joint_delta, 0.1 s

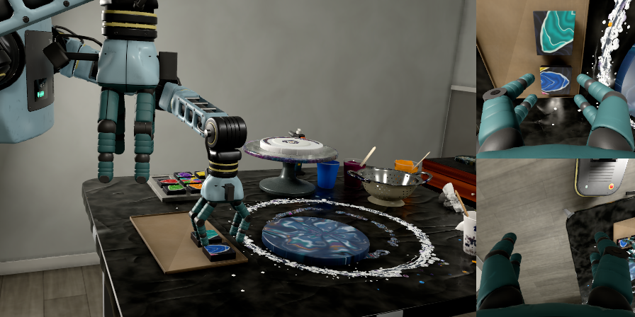R joints -57 80 84 121 100 -115 -66, 319 -429 308, 0 0 -100, 0 100 0, 112, tips 19 -66 131, 19 66 131, -19 66 131, -19 -66 131. L joints 74 2 -93 67 -104 81 81, 477 -47 51, -1 0 -100, 97 25 -1, 61, tips 19 39 131, 19 -39 131, -19 -38 131, -19 39 131. Torso joints 680. Base. Camera 365 -987 440, 15 96 -23, 99 -14 6

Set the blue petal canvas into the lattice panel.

L496500498497498496499501t500500500i500500500m500500500r500500500 B500500500
